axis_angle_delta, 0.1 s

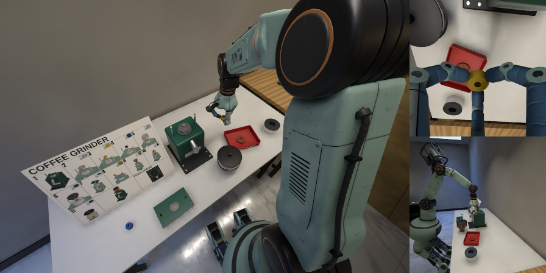R 448 -74 955, 0 -1 -100, 98 -21 1, 24, tips 0 -21 132, 17 10 132, -17 10 132. Base. Head -22 53. Camera 44 182 1452, 55 -22 -80, -37 -93 0

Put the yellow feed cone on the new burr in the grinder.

position: 0.8 4.5 3.1; rotation: 0.05 0.02 1.00 5.7; gripper: 0.9; thumb: 0.0 0.3 -0.1; index: -0.5 -0.2 -0.3; middle: 0.5 -0.2 -0.2
base: 0.0 0.0 0.0
